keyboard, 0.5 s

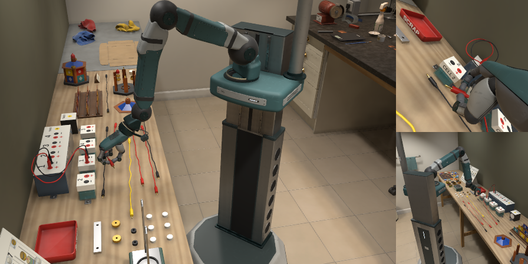R -324 857 1220, -13 99 -3, -91 -13 -39, 0, tips 18 35 106, 21 55 108, 7 45 62. Base. Camera 947, 1 50 86, 100 -1 0

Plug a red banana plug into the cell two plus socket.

> a8 r21 s6 i11 q14 j9 x1
